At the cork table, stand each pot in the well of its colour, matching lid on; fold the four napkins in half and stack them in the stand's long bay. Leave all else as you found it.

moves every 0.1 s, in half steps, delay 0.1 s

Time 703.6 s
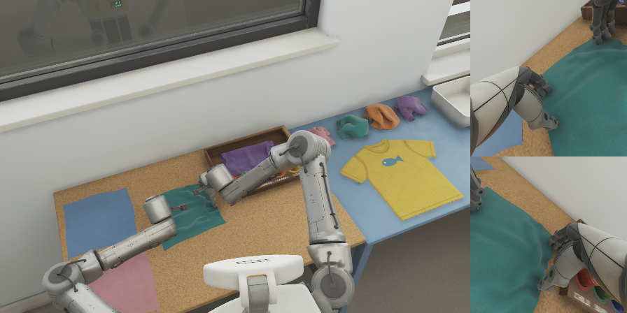C547 R471826511503600494462506592081t510501634i525601636m506596635r489602632e552723471 L429827486500600500537500407060t512487634i525411635m506411635r489411632e377781396

R498504510m500511501 Li501501500m500500501
R498504508 L500504498
R498504508m500511500
R500506508m501511500
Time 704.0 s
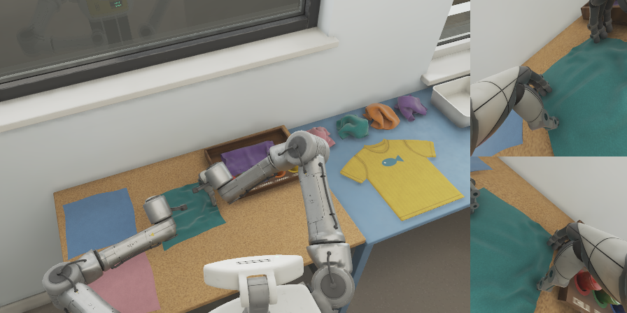C547 R471826513503600494463506593083t510501634i525601636m506599636r489602632e551724471 L429827486500600500537500407059t512487634i526412635m506411635r489411632e377781396

R500504506m501511500 L502506500i499500500
hold
hold
Li500499500
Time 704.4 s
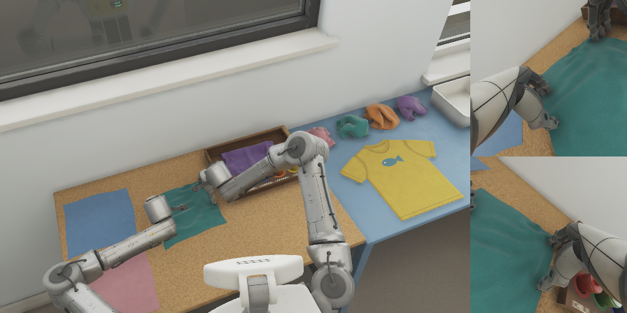C547 R471826514503600495463506593086t510500634i525601636m507604636r489602632e550724471 L429827486500600500537500407059t512487634i525412635m506412635r489411632e378781397

Rt500498500
Rt500502500i500497500m500498500r500497500
Rt501506500i500493500m500493500r500493500
R500500498t502509500i500491500m500490500r500490500 Li500499500
R500496494t502510500i500491500m500488500r500495500
R500494492t500503500i500496500m500489500r500496500 Lm501499500
R500490492500500502500t500503500i500497500m500496500r500496500
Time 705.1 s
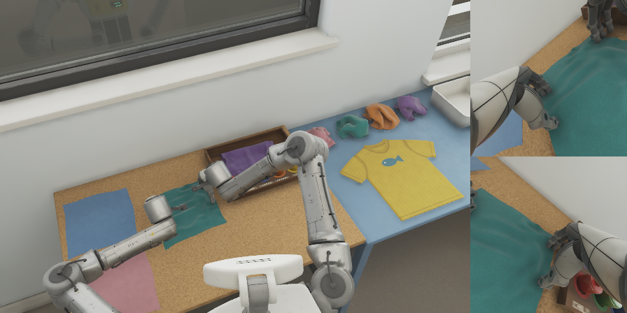C547 R470826514503600494463507592068t512509634i525592636m507595635r489593632e550724471 L429827487500600500537500407059t512487634i525412635m506412635r489411632e378781397

R498488492t500499500i500499500m499500500r500496500 Lm501498501
R498490490502500502500t500510500i499494500m500498500r500494500
R498494488t500500499i500499500m500498500r500500499
R498498486504500502500t500501500i500499500m500499500r500501500 Li500498501
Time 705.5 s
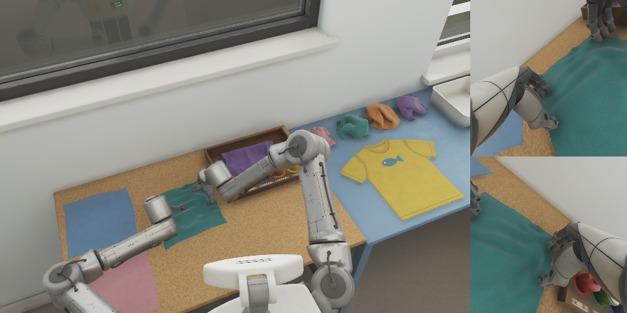C547 R470824512502600495463506593061t512512634i525588636m506590635r489588632e551723471 L429827486500600500537500407059t512487634i525412635m507412635r489411632e377781397

R498500486i500502500
R498502488504500500500
R498504490 L500506498m501498501
R500508490 Li500498500
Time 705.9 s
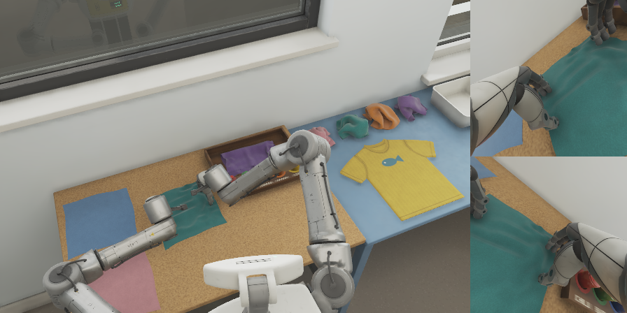C547 R469824510501600497463503593059t512513634i525588636m506589635r489589631e552723471 L429827486500600500537500407059t512487634i525412636m507411635r489411632e377781397

R500510492
R500508496 Lm500498500
R500506498 Li500498499
hold
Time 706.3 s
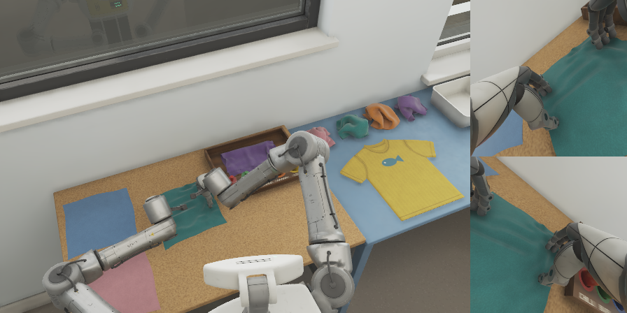C547 R469826508501600498463503593059t512513634i524588636m506589635r489589632e551725471 L429827486500600500537500407059t512487634i525412636m507412635r489411632e377781396

R500500498
hold
R502500498
Lm500498501
Rm500499500
hold
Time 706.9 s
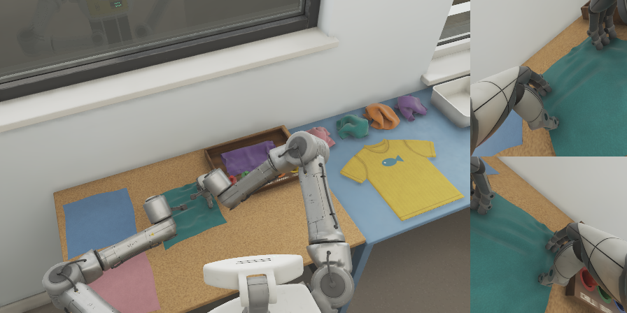C547 R469827508501600498462503593059t512513634i524588636m506589635r489589632e551725471 L429827486500600500537500407059t512487634i525411635m507411635r489411632e377781397

Li500500501
R500500500 Lm500497502
hold
hold
Rm501499500 Lm499497501
R500502498
R500504498i501501500
Lm500497501
hold
R500504498
L500508498i500500499
R500506498498500500500i500502500m500500501
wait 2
R502504498498500500500i501502499m499501500 L500506498
hold
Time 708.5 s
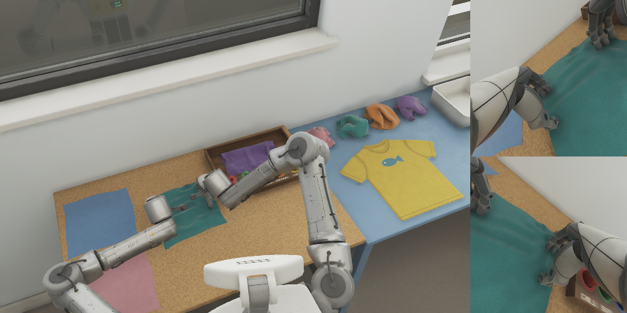C547 R469827509501600498463502593059t512513634i525589635m507588635r489589632e551726472 L429827486500600500537500407059t512487634i525411635m506411635r489411632e377781397

Ri500501500
R502504498i499499501m500501501
Rt500502500i499497501m500499501r500498500 Lt500498500i500502500m500501500r500502500
R502504496t501504500i500495501m500496501r500495500 L502506496t501495500i500505500m500505500r500505500
R504504494t501504500i500495500m500495500r500495500 L502506492
R506506490t501504500r500495500 L504506490t501496500i500505500m500501500r500505500
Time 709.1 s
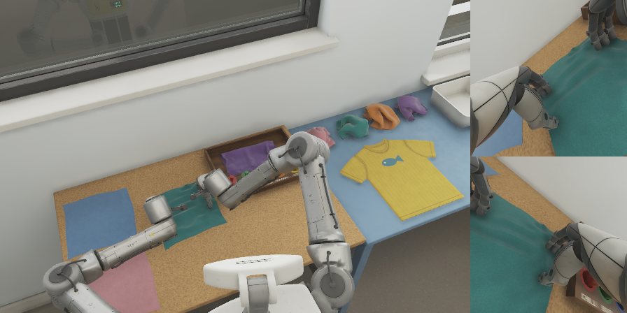C547 R468827509501600498463502593057t513515634i525589636m506588635r489587632e551726472 L429827486500600500537500407056t513485634i525413635m507412635r489413632e377781397

R506506490t501504500i500495500m500495500r500495500 L504506490t501496500i500504500r500505500
R506504490t501504500m500495500r500495500 L504506490i500504500m500501500r500505500
R506504490t501504500m500495500r500495500 L504506490t501497500i500504500m500501500r500505500
R504506490t501504500m500495500r500494500 L506506490t501497500i500504500m499500500r500506500
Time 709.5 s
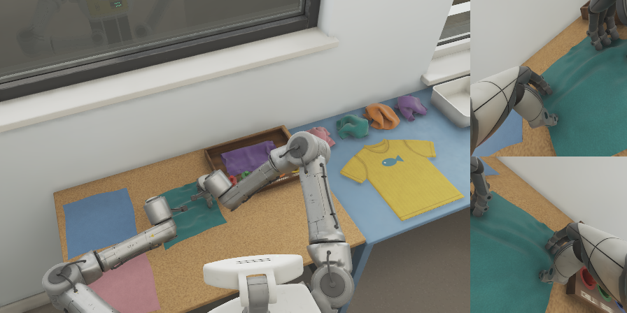C547 R469827507500600499463502593049t513520634i525587636m506584635r489580632e552726472 L429827485500600500537500407050t514480634i525419635m507409635r489420632e377781396

R504506490t501504500i499495499m500495500r500494500 L506506490t500497500i500504500r500506500
R506504490t501504500i499500499m500495500r500494500 L504506490t500497500m500500501r500506500
R506504490t501504500m500495500r500494500 L504506490t500497500i500504500r500506500
R506504490t501504500i500503500r500494500 L504506490t500497500r500506500
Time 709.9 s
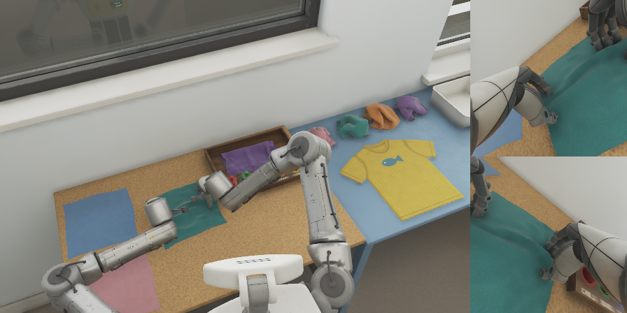C547 R469827506500600498463502593041t514525634i525586635m506579635r489573632e553726472 L430827484500600500537500407047t514476634i525420635m506406635r489427632e377781396

R504504490t501504500m501500500r500494500 L504506490t500497500i500504500m500501500r500506500
R504504492t501504500m500501500r500494500 L504506490i500504500m500501500r500506500
R504504490t501504500r500494500 L504506490t500497500i500504500m500501500r500506500
R504504490t501504500r500494500 L506506490i500502500m499500500r500506500
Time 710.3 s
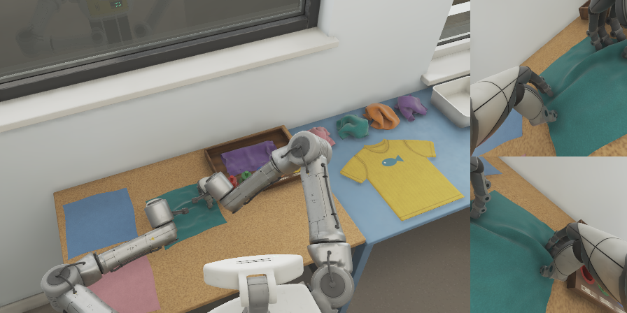C547 R470827505501600498463502593038t515529634i525590635m506578635r489565632e553726472 L430827483500600500537500407043t515473634i525424635m507402635r489435632e376781395

R506502490t501504500m500499500r500494500 L506506490t500497500i500501500r500506500
R506502490m500499500r500494500 L506504490r500506500
R504502492t501503500r500494499 L506504490t500497500m501500500r500506500
R504500492t501503500r500494499 L506504490i500503499r500506499
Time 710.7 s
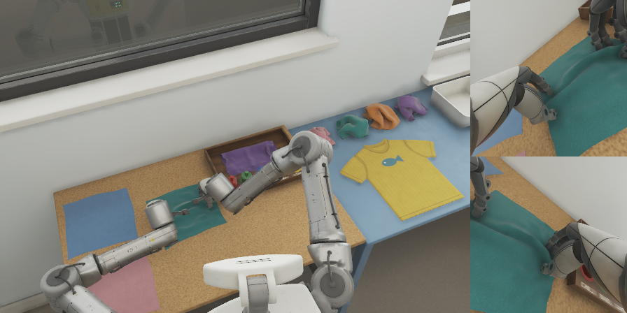C547 R471827503501600498463502593034t516534634i525590635m506580635r489558632e554725472 L431827481500600500537500407042t515470634i525421636m506402635r489442632e376781395

R504500490t501503500m500499500 L504504490t500497500
R504500490t500503500 L504502490i500503499
R504500492t500503500 L504502492t500498500i499501500r500501500
Rt500503500 L504502494t500498500m499500500
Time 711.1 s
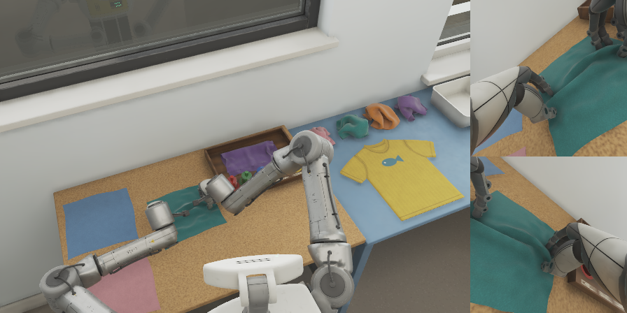C547 R471827502501600498463502593031t516538634i525590635m506581635r489552631e555725472 L432827480500600500537500407039t516467634i525422635m507401635r489448631e376782394

Rt500503500 Lt500498500
Rt500503500 Lt500498500
Rt501503500 Lt500498500
Rt501503500 Lt500498500
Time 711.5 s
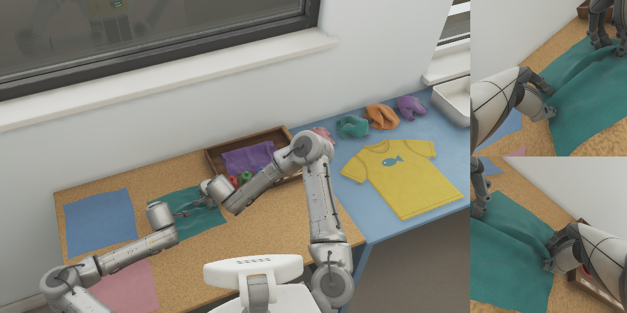C547 R471827502501600498463503593027t517541634i525590635m506581635r489552631e555725472 L432827479500600500537500407037t516464634i525422636m506400635r489449631e376782394

Rt500503500 Lt500498500
Rt500503500 Lt500498500
Rt500503500 Lt500498500
Rt501503500 Lt500498500
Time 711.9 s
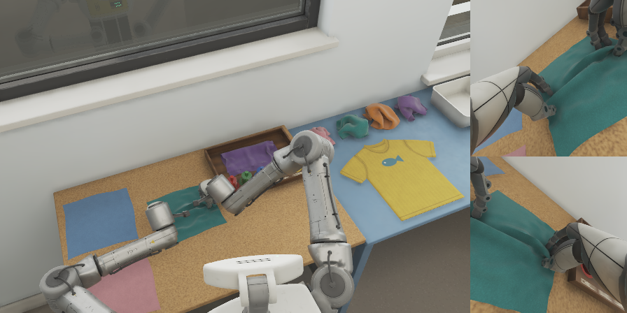C547 R471827502501600498463503593024t518545634i525590635m506581635r489552631e555725472 L432827479500600500537500407035t516462634i525422636m506400635r489449631e376782394

Rt501504500 Lt500498500
Rt500502499i500498500r500513502 Lt500498500
Rt501514494i499490500m500495499r500527500 Lt500498500
Rt503526487i499483498m500490498 Lt500498500
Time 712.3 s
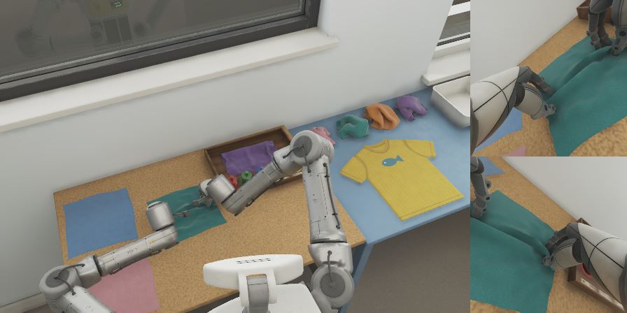C547 R471827502501600498463503593020t518549634i525589635m506581635r489555631e555725472 L432827479500600500537500407033t517460634i525422636m506400635r489449631e376782394

Rt503528484i499481497m500489497
Rt501519489i499485497m500492498r500502500 Lt500498500
Rt500515492m500494498
Rt500515493r500498500 Lt500498500
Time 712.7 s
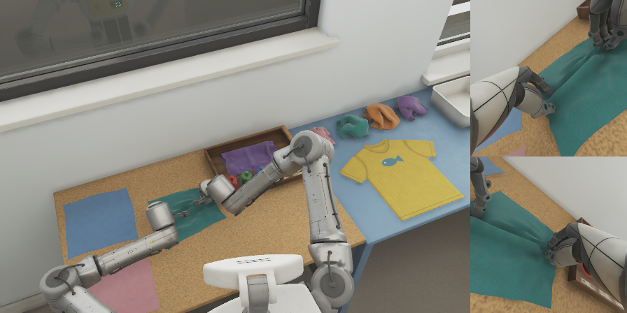C547 R471827501501600497463503593000t522566626i524579635m506572633r489578631e555725472 L432827479500600500537500407031t517458634i525422636m506400635r489449631e376782394

Rt500515493i499485497r500498500 Lt500498500
Rt500515492m500494499
Rt500515492i499483496r500498500 Lt500498500
Rt500515491m500493498
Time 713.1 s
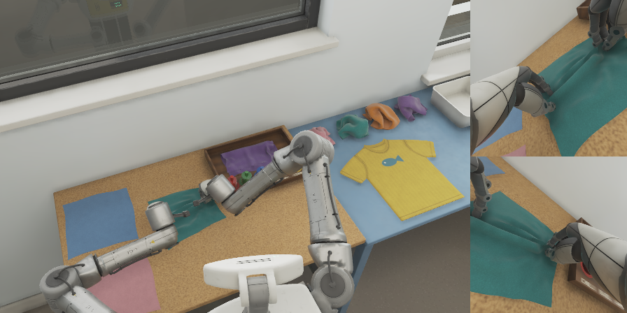C547 R471827501501600497463503593000t522569627i525581636m506571634r489575631e555725472 L432827479500600500537500407029t518455634i525421636m506400635r489449631e376782394

Rt500514491i499481495 Lt500498500
Rt500514491r500499500 Lt500498500
Rt500514492 L502500498t500498500
R500498500t500514492 Lt500497500
Rt500514492 Lt500497499i500503499m500502500r500483502
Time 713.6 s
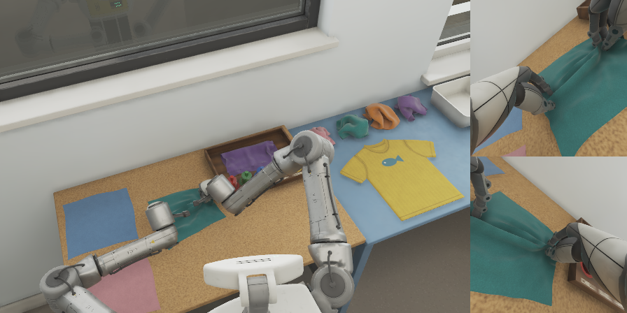C547 R471827501501600498463503593000t522570627i525582636m506570634r489574631e555725472 L432827479500600500537499407026t518453634i525421636m506400635r489449631e376782394

R502498498t500513491 L500498498t501485493i500511498m500506500r500468500
Rt500513491 Lt503474486i499518495m500510499
Rt500513492 Lt503473484i498517495m500511499
Rt500513492 Lt502478487m500507499r500497500
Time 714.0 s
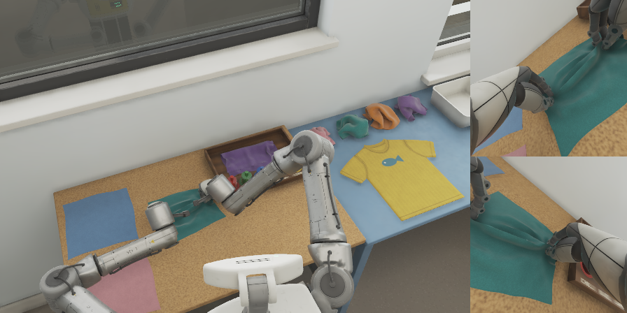C547 R471827502501600497463503593000t522570627i525583635m506570634r489574631e555725472 L432827479500600499537499407010t520443630i525428634m506405635r489421632e376782394

Rt500513492 Lt502479488i498516495m500504500
Rt500513491 L502498500t502479488i498517495
Rt500513492 Lt502479489i498518495m500502500r500502500
Rt500513492 Lt502479489i498519495
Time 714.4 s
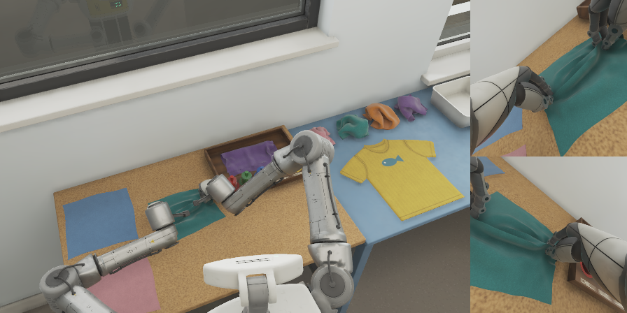C547 R471827501501600497463503593000t522570627i525583635m506570634r489574631e555725472 L432827479500600499537499407004t521440629i525426635m506413634r489418632e376782394

R500498498t500513492 Lt502478488i498520494m500502500r500502500
Rt500513492 Lt502478488i498522494r500502500
Rt500513492 Lt502478488m500502500
Rt500513492 Lt502478488i498523493r500502500
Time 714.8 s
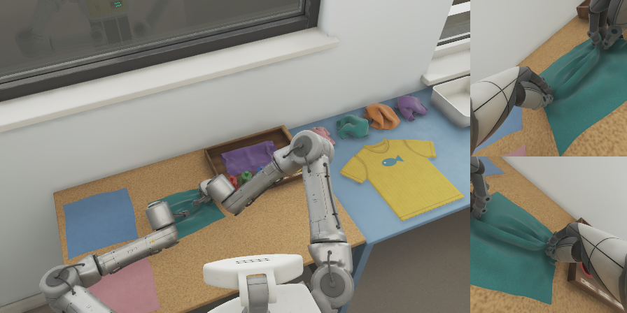C547 R471827501501600497463503593000t522570627i525583635m506570634r489574631e555725472 L432827479500600499537499407002t521438630i525424635m506415634r489420632e376781394

Rt500513492 Lt502478488i498524493m500502500
Rt500513491 Lt502479488
Rt500513491 Lt502479487i497525492r500501500
Rt500513492 Lt502479487i497526492m500501500
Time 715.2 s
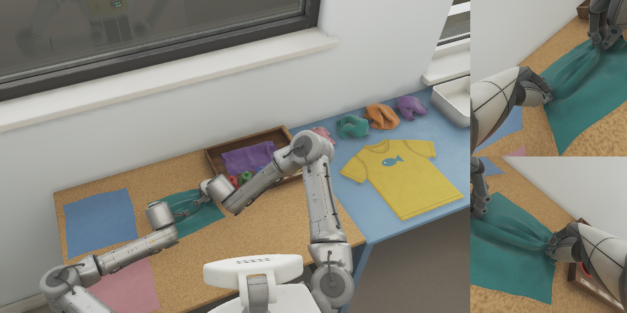C547 R471827501501600497463503593000t522570627i525583635m506570634r489574631e555725472 L432827479500600499537499407000t521437630i526423636m506417634r489422632e376781394

Rt500513492 Lt502479487
Rt500513492 Lt502479487
Rt500513492 Lt502479487
Rt500513492 Lt502479487
Rt500513492 Lt502479487
Rt500513492 Lt502479488
Rt500513492 Lt502479488
Rt500513492 Lt502479487
Rt500513492 Lt502479487r500501500
Rt500513492 Lt502479487
Rt500513492 Lt502479487
Rt500513491 Lt502479487
Rt500513491 Lt502479487
Rt500513492 Lt502479487
Rt500513492 Lt502479487
Rt500513492 Lt502479487
Rt500513492 Lt502479487
Rt500513492 Lt502479487
R502496498t500513492 L502498498t502479487
R502494498t500513492 L502496498t502479487
R502490498t500513492 L502492498t502479487
